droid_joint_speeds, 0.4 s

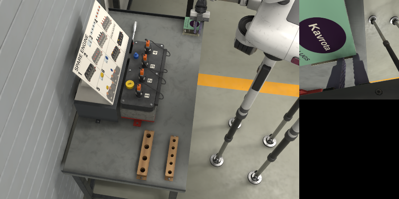R joints 97 77 -98 110 104 -90 84, 553 -191 32, -16 46 -87, -94 -34 -1, 15. Torso joints 640. Base. Camera 133 1148 1681, 24 -42 -87, -88 -48 0

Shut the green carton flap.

[-0.04, 0.18, 0.04, 0.40, -0.31, 0.12, 0.42, 0.73, 0.000, 0.000, 0.000, 0.000]
